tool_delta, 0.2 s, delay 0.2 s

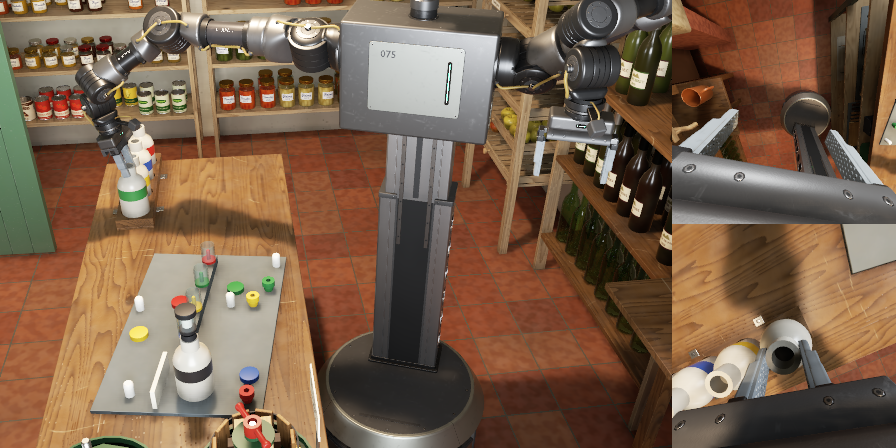R -574 1017 1800, 25 97 -3, -10 0 -100, 37. L 445 683 1206, 0 100 0, -97 0 24, 110. Base. Camera 1187, 0 55 83, 100 -1 0

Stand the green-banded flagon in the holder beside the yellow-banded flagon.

R495501519500500500488 L500498500500500500500 B500500500
